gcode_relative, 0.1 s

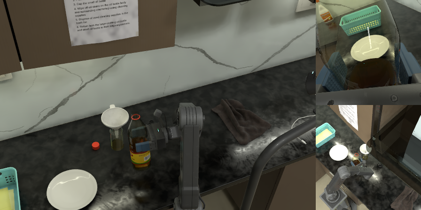R 350 47 202, 18 98 -6, 98 -18 -10, 74. Camera -607 398 1336, 67 -30 -68, -40 -92 2

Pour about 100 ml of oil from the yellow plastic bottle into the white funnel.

G91 G1 X3.0 Y9.9 Z1.8 A0.2 B3.5 C0.0 S69.2
